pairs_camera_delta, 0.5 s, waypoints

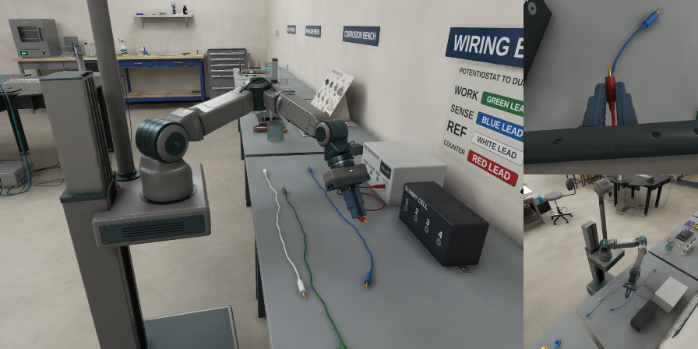R 247 98 893, 27 94 -21, -91 17 -38, 11. Base. Camera 1375, -1 -92 -40

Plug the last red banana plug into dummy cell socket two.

position x=+33 y=-2 z=+3 rotation rx=-0.3 ry=-31.3 rz=-13.8 grip=-11 | base forward=+0 left=+0 turn_left=+0.0
